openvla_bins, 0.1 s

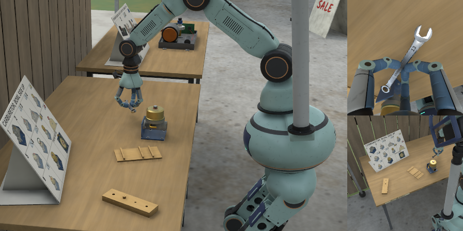R -174 -37 2133, -3 92 38, 94 -11 33, 6, tips 0 -19 134, 5 4 132, -7 4 132. Base. Camera 852, 4 -92 -38

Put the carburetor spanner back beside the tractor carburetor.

125 137 128 128 141 133 0 128 128 128 128 128 128 128 128 128 128 128 128
